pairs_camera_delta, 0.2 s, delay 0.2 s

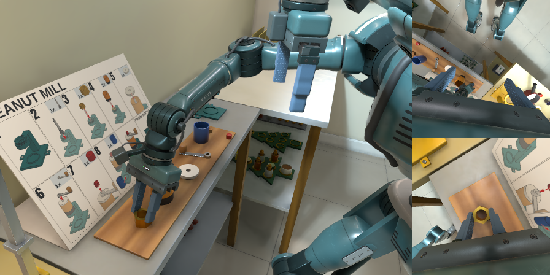R -135 159 663, -27 93 24, -78 -36 51, 33. L 132 -80 498, -5 86 52, 1 52 -86, 110. Base. Camera 523, 5 -86 -52

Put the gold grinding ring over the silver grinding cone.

R: position x=+2 y=-15 z=-7 rotation rx=+0.0 ry=+0.2 rz=+0.1 grip=-33 | L: position x=+0 y=+0 z=+0 | base forward=+0 left=+0 turn_left=+0.0
